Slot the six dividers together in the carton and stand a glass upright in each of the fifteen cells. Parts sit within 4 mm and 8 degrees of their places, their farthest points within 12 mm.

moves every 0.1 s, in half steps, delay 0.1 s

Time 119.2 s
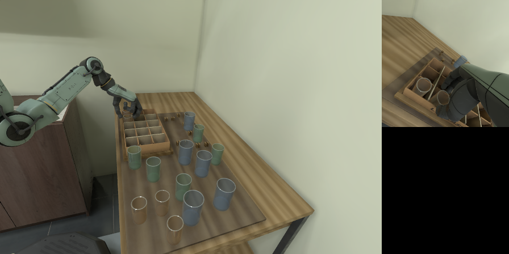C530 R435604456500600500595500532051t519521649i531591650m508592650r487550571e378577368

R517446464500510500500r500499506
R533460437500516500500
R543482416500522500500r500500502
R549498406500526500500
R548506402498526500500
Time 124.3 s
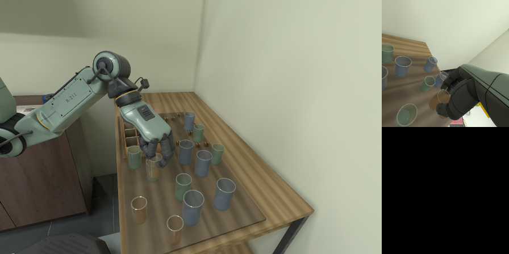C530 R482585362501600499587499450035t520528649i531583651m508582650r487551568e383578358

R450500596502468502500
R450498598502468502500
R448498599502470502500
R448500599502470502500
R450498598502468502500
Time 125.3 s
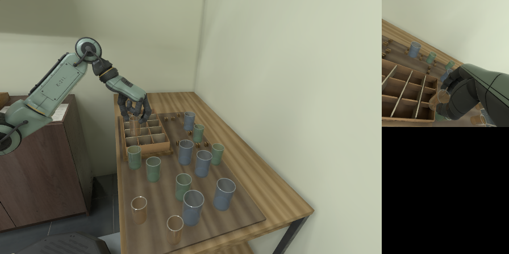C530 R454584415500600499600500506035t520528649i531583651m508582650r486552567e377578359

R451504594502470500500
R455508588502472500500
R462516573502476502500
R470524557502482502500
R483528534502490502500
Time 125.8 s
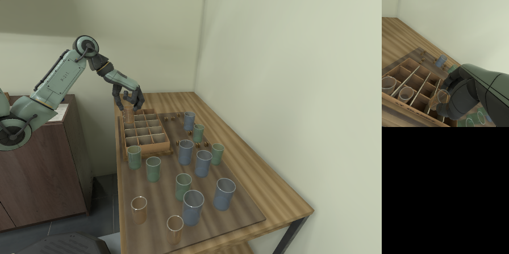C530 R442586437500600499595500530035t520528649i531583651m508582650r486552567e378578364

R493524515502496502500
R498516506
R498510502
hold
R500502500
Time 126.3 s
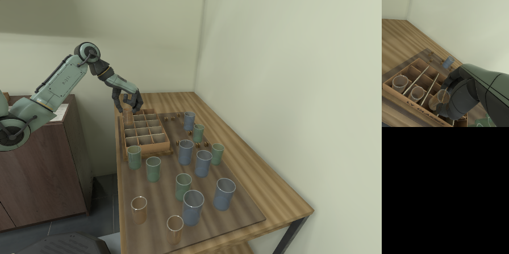C530 R440591441500600500594500533035t520528649i531583651m508582650r486552567e377578362

hold
hold
hold
R500508500
R502520500502500498500
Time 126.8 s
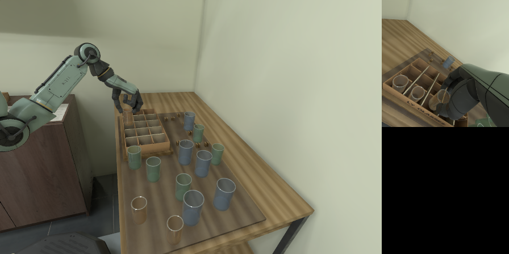C530 R440592441500600500594500533035t520528649i531583651m508582650r486552567e376578362

R502530498
R500536498502500500500
R500546500
R500552500
R500546500
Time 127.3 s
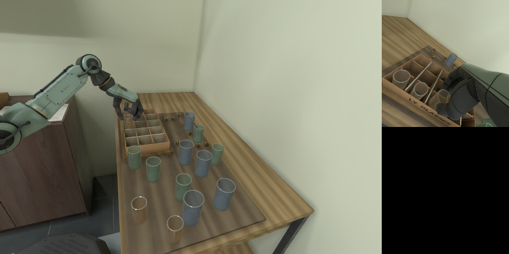C530 R441603441500600501594500533035t520528649i531583651m508582650r486552567e373578357

R500530500
R500516500
R498508500
hold
R500502500i499494498m500495499
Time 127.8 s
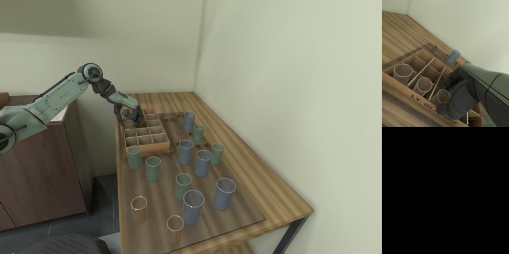C530 R440608441500600502594499533035t520528649i531583651m508582650r486552567e372578355

hold
hold
Rt501508498i500495499m500497499
R500502500500502500500t500503500i500498500m500499500
Rt500499500i500501500m500501500
R498502500500502500500
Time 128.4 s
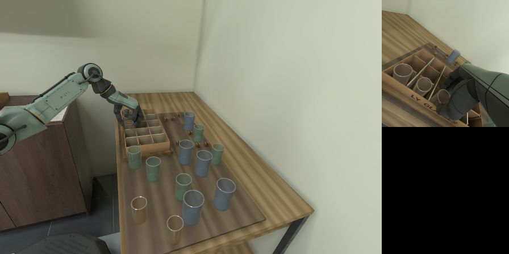C530 R441608441500600502595499533037t520527649i531583650m508582650r486552567e372578355

R498502500500504500500i500501500m500501500
R500498500t500499500i500501500m500501500
R500490500t500497500i500503500m500503500
R500478500t500493500i500507500m500508500r500498504
R502458498t500495500i500507500r500499506
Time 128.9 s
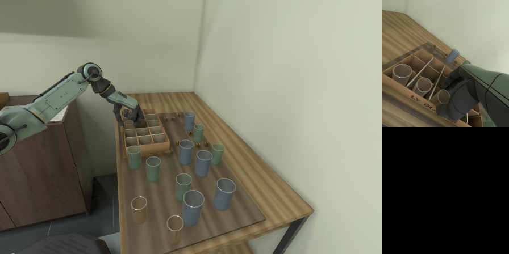C530 R440607441500600501595499531043t519524649i531586650m508586650r486552567e373578356

R505444490500502500500i500504500r500499506
R513448463500504500500r501499506
R523464434498506500500r501499505
R531484413498508500500r500498505
R534498403500508500500
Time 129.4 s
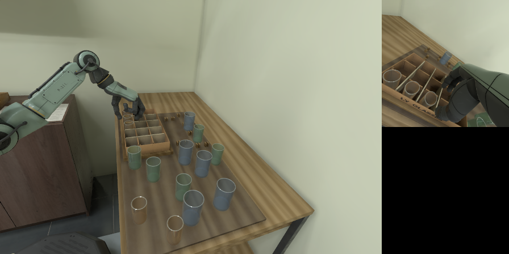C530 R444595430501600501596499528053t519520649i531592650m508592650r487550577e371578354

R534504399500508500500t500501500r500499502
R534506399498510500500
R534508401498510500500
R534508403498508498500
R533506407498508498500
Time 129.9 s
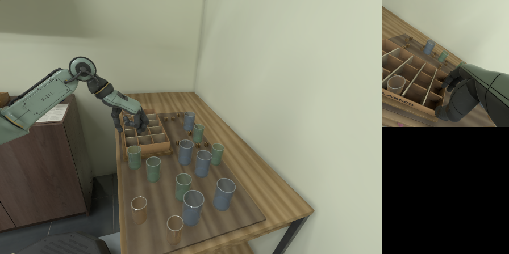C530 R454596403500600502598500520052t519521649i531592650m508592650r487548580e361577348

R531506407498508500500
R533506409498508500500
R533506409498510498500
R533506407498510498500
R532506405498508500500
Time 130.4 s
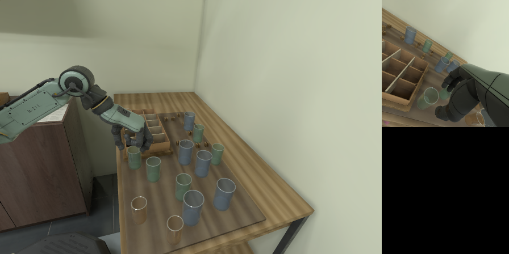C530 R463598377500600502599500512052t519521649i531592650m508592650r487548580e357577352

R534506403498508500500
R536506401496510500500
R534508403496510500500
R534508405498508498500
R529508415498508498500
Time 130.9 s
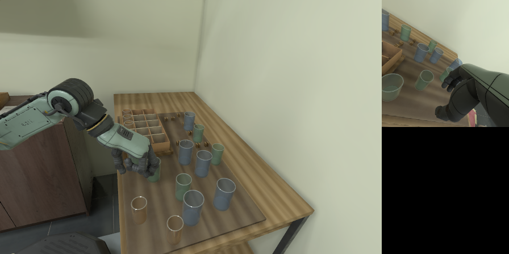C530 R472600351500600501600500504052t519521649i531592650m508592650r487548580e366578356

R524510430498508500500
R518512448
R511512467498502500500
R507510481
R504508494498502500500
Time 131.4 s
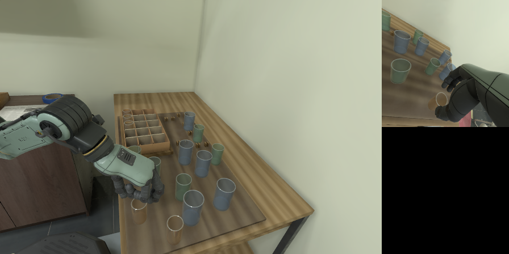C530 R477603335500600501600500500052t519521649i531592650m508592650r487548580e372578355

hold
R500502500
hold
hold
hold
R500512500t500504500i500496500m500496500
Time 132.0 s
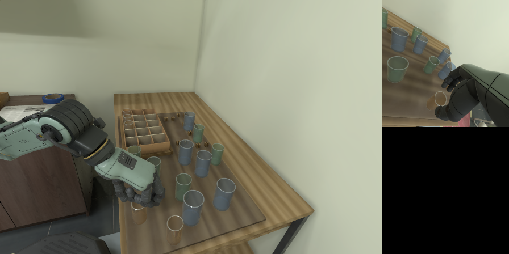C530 R477604335500600500600500499052t519521649i531592650m508592650r487548580e372578355

R500524502t500506500i500494500m500494500
R500526502i500494500
R500520500t500505500i500494500m500494500
R500510500t500504500i500494500m500494500
Rt500505500i500497500m500494500
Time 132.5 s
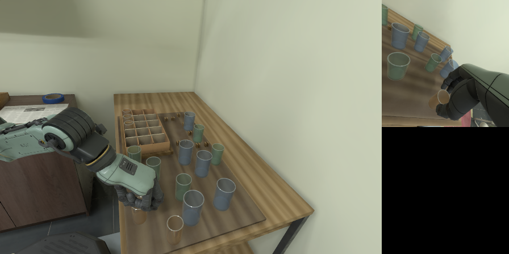C530 R477609335500600500600500499038t520527649i531584650m508584650r487548580e370578356

Rt500503499m500499499
Rt500507498i499497499m500498498r500500498
Rt501511498i499495499m500496498r500500496
Rt501511498
R500490500i499494499m500495499r500500496
R500476500r500500497
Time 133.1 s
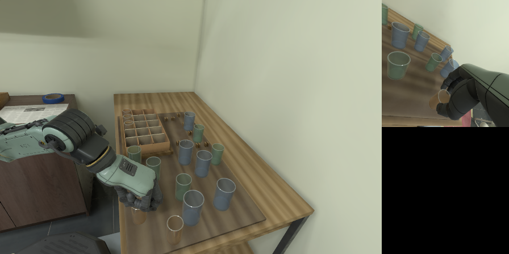C530 R477609335500600500600500499035t520529649i531583650m508583650r487548576e370578356

R500454500r500500497
R498438504r500501497
R492432523500498500500
R484438547500494500500r500501497
R476454572500492500500
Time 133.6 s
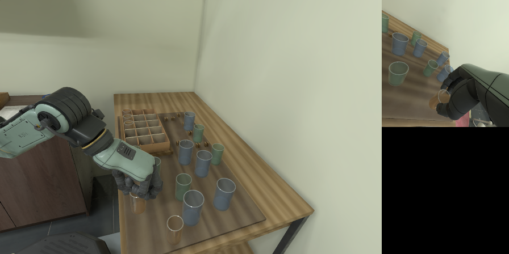C530 R476594338500600500600500500035t520528649i531583650m508583650r487549571e373578355

R467472593500490500500r500501497
R464482601502490500500
R464484603502490500500
R464484601502488502500r500502499
R466486599502488502500
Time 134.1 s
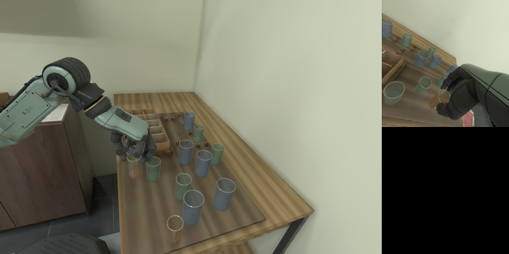C530 R467587364501600499600499509035t520528649i531583650m508583650r487550568e366578354

R468488597502490502500
R468486597502490500500
R468486597502490500500
R468486595502488502500
R468486595502488502500
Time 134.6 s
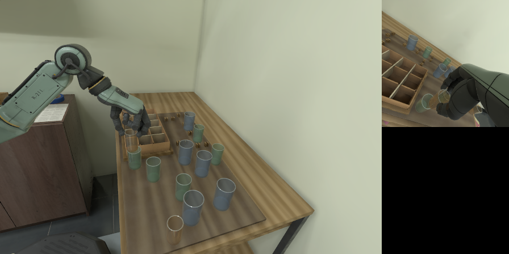C530 R458583391500600499598500519035t520528649i531583650m508583650r487552567e367578352

R468486597502490500500
R468488601502490500500
R466494599502490502500
R471506589502490502500
R479528566500492502500
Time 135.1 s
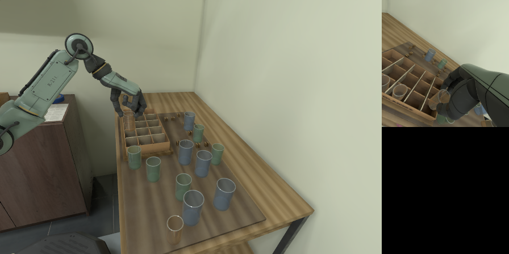C530 R449581417501600500596500528035t520528649i531583650m508583650r487552567e375578357

R487542541
R493542517502498500500
R498534502
R500520498
R500510498
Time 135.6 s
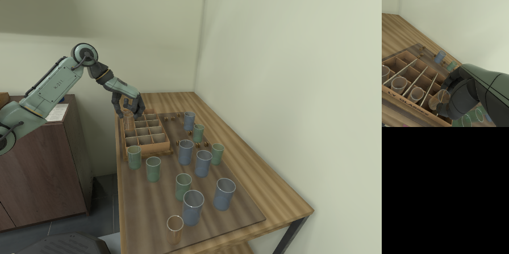C530 R446590425500600500595500531035t520528649i531583650m508583650r487552567e372578355

R500504500
R500502500
hold
hold
R502508500
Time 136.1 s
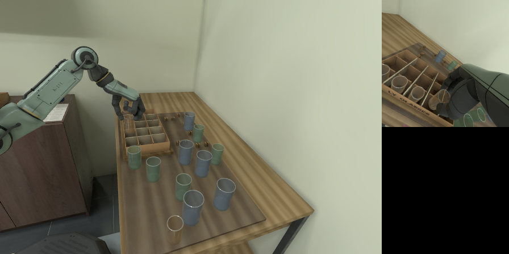C530 R446591425500600500595500531035t520528649i531583650m508583650r487552567e372578354

R502520502
R500530502
R500536500
R500546500
R500552500
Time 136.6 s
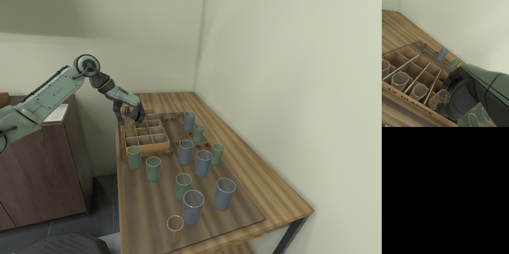C530 R446600425500600500595500531035t520528649i531583650m508583650r487552567e369578351

R500544500
R500530498
R500516498
R500506500
Rt499510498i500494498
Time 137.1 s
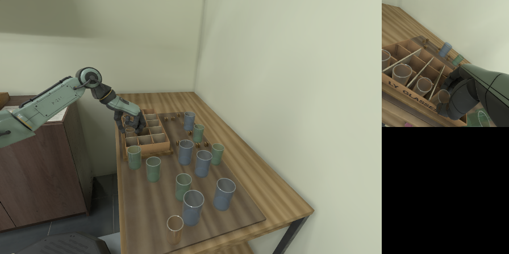C530 R446608425500600500595500531035t520528649i531583650m508583650r487552567e367578348

hold
hold
R500502500t501505499i499497499m500497499
R500502500500502500500t501500500i499500500m500499500
Rt501500500i500501500m500501500
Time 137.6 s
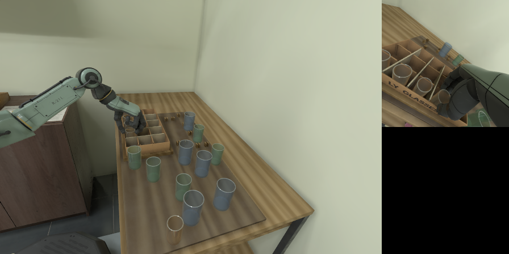C530 R446608425500600500595500530036t519527649i531583650m508583650r487552567e367578348

R500500500500502500500t501500500
R500500500500504500500t500499500i500501500m500501500
Ri500502500m500502500
R498492500t500495500i500506500m500506500r500500501
R500478500t500493500i500508500m500507500r500498505
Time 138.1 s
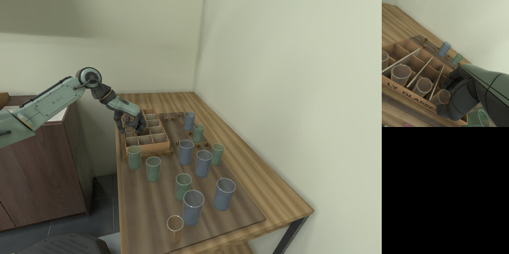C530 R446607425500600500596500528042t519525649i531586650m508587650r487552567e367578349

R502458498t500495500r500496508
R505444492500502500500i499502500r500497508
R517446466500504500500r500499506
R533458441500506502500r500500504
R544476422500508502500r500500503
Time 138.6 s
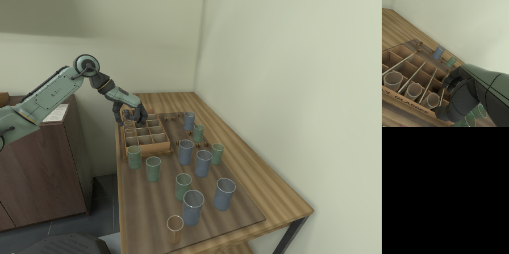C530 R450595418500600501597500526052t519520649i530592650m508592650r487549578e369578351

R549490412498510500500
R551498408498510498500
R551500408500510498500
R551500408500510500500
R553500405498512500500
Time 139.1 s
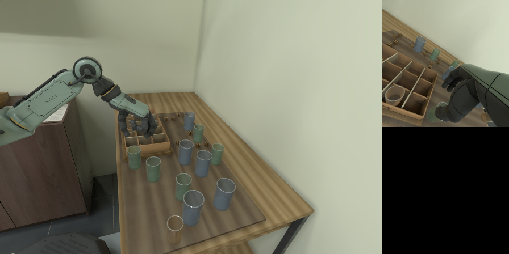C530 R464593393499600501599500517052t519520649i530592650m508592650r487548579e367578352

R553500405498512498500
R553500407498510498500
R551500408498510498500
R551500406498510500500
R553500407498510500500
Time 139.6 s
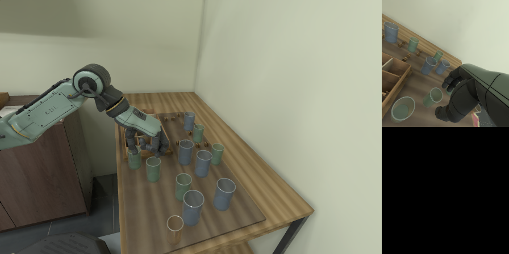C530 R478593367500600501600500508052t519520649i530592650m508592650r487548579e374578355

R553500407498512498500
R553500407498512498500
R551500408498510500500
R553500407498510500500
R553500407498510498500
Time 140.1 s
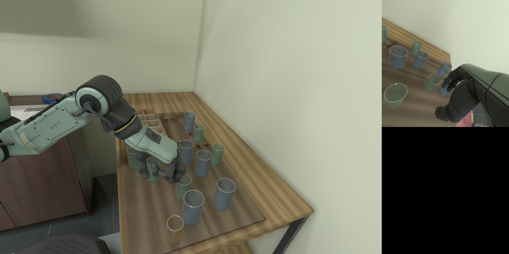C530 R493593342499600501600501498052t519520649i530592650m508592650r487548579e388577352

R549506414498510498500
R544516422498510498500
R533528441
R521536462498504500500
R511536483
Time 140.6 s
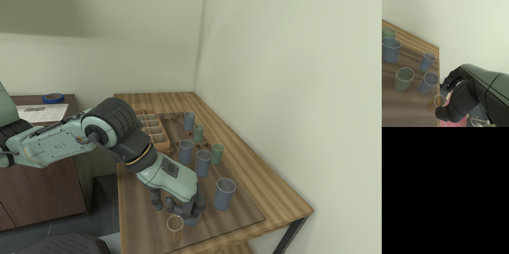C530 R503599323499600501600501491052t519520649i530592650m508592650r487548579e398575346

R504528496
R500516502
R498508502
hold
hold
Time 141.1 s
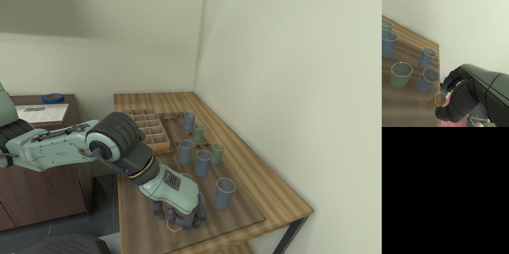C530 R503603322500600500600500490052t519520649i530592650m508592650r487548579e396575347

hold
R500514500t500504500i500497500m500496500
R500526500t500505500i500495500m500494500
R498526500t500505500
R500518500t500504500i500495500m500494500
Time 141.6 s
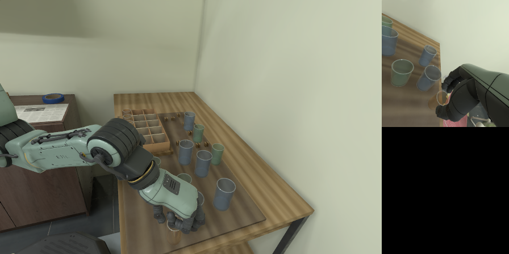C530 R503607322500600500600500491043t519524649i530587650m508586650r487548579e395575347

R500510500t500504500i500495500m500494500
Rt500504500i500495500m500494500
Rt500499500i500495500m500500499
Rt500502500i501500500m500498499
Rt501506499i500499500m500497499r500500499
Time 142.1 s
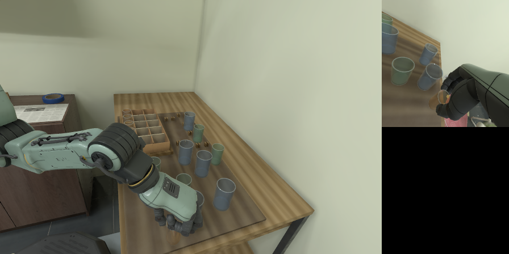C530 R503609322500600500600500491038t519525649i531582650m508582650r487548579e395575347

Rt501510498i500498499m500495499r500500496
R500490500
R500476500i499496499m500495499r500500496
R500456500r500500497
R498440502r500500497
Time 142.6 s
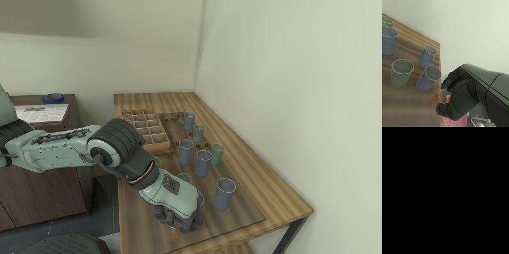C530 R503604322500600500600500490035t520527648i531582650m508582650r487549574e396575347

R489434519500498500500t500509498m500494498r500501497
R477440540500496500500t500510498i500495499r500501497
R461456563500492500500t501511498r500501497
R451470582500490500500m500494498r500501497
R447480591502488502500
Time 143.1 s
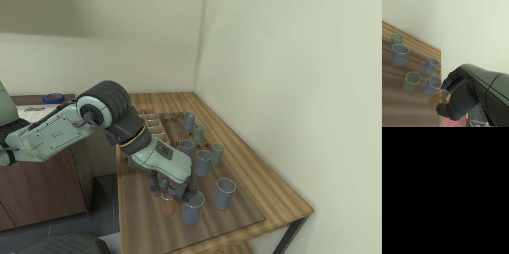C530 R496590335501600499600499495035t519528648i531582650m508582650r487550569e393576350

R445486593502488502500r500501498
R445488595500488502500
R445486595502488502500
R444486595502488502500
R445486595502488500500
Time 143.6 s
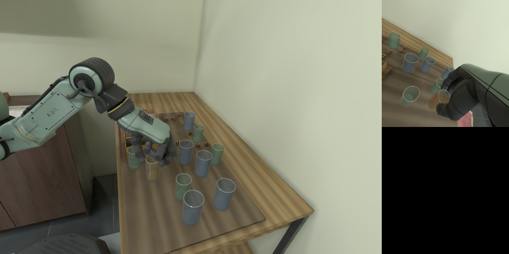C530 R481586361500600500600500506035t520528648i531582650m508582650r487551567e380578355

R445488593502488500500
R445488593502488502500
R445486595502488502500
R445486595500488502500
R445488595502488502500
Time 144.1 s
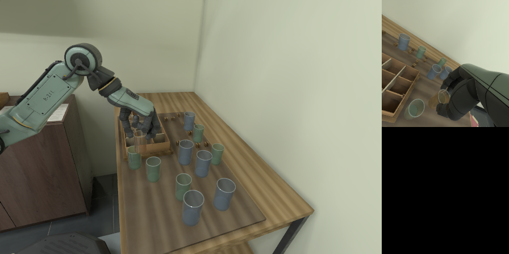C530 R466582386501600499599500517035t520528648i531582650m508582650r487551567e373578355

R445490593502488502500
R449498588502488502500
R452510582502490502500
R466530557502492502500
R482546532
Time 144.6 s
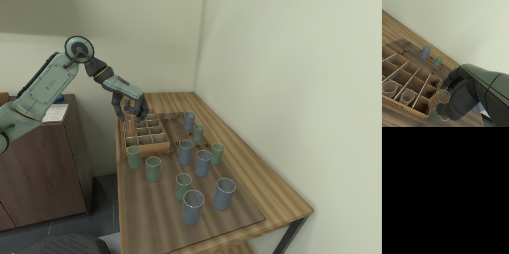C530 R453583408500600499597500526035t520528648i531582650m508581650r487551567e371578354

R493542513502498500500
R498532504
R500518500
R500510500
hold
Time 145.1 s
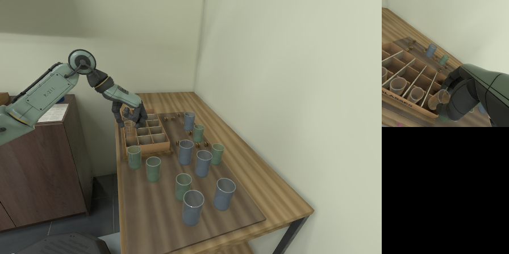C530 R452591409500600500596500527035t520528648i531582650m508581650r487551567e367578350

R500502500
hold
hold
hold
R502508500498500498500
R502518498
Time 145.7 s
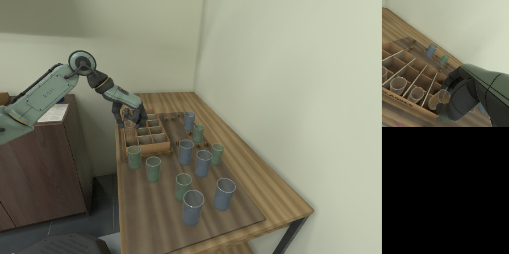C530 R452592409500600500596500527035t520528648i531582650m508581650r487551567e366578350

R500528498
R500538500
R500548500
R500552500
R500544500500500498500
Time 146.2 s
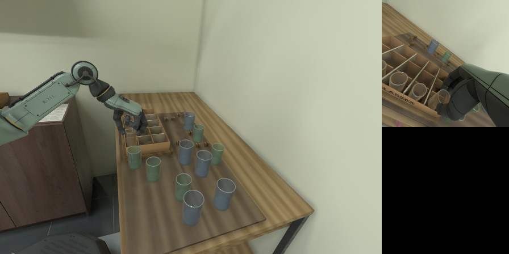C530 R452602409501600499596500527035t520528648i531582650m508581650r487551567e362577346

R500530500
R500516500
R500508500
hold
hold
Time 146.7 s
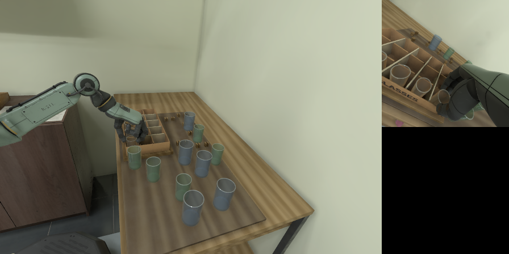C530 R452608409501600499596499527035t520528648i531582650m508581650r487551567e360577345

R500500500500498500500t500508499i499496499m500495499r500501500
Rt500503500i500499500m500498500r500501500
R500500498500498500500t500499500i500501500m500501500r500499500
R498502498500496500500r500499500
R498502500i500501500m500501500
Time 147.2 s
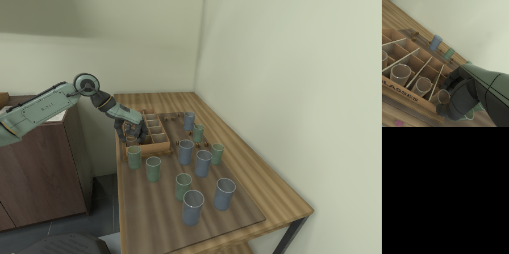C530 R452608409502600499596499528038t520526649i531583650m508583650r487551567e360577345

R500498500500498500500t500499500i500501500m500501500
R500490500t500497500i500503500m500503500
R500478500t500493500i500508500m500509500r500499504
R504456498t500491500i500510500m500511499r500499506
R509440489i500509500m500509499r500497508
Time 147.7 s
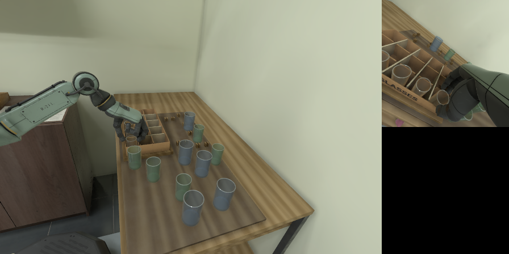C530 R452605409502600499595499530049t520521649i531589650m508589650r487550570e361577346

R527450468500498502500t500497500r500499507
R548468444r500500505
R558488429r500500503
R560502427500498500500r500500502
R562510425
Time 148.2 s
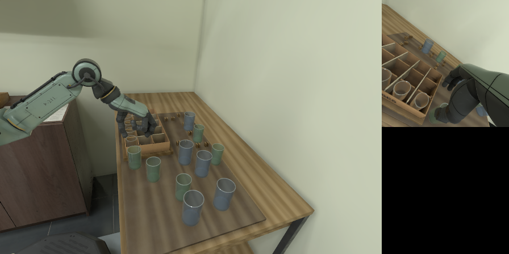C530 R463595396500600500595500531060t519516649i531596650m508596649r487548579e366578352

R564512423500498500500
R559514431
R548514444
R533514461
R520514476
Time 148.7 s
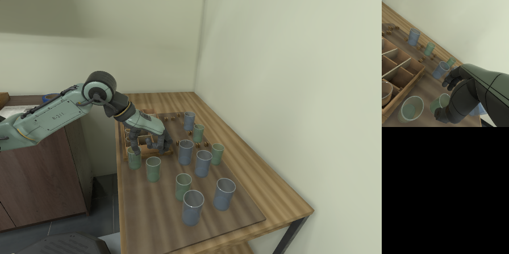C530 R478599378500600501595500533060t519516649i531596650m508596649r487548579e374578355

R511512487
R504508496
R500504500
hold
hold
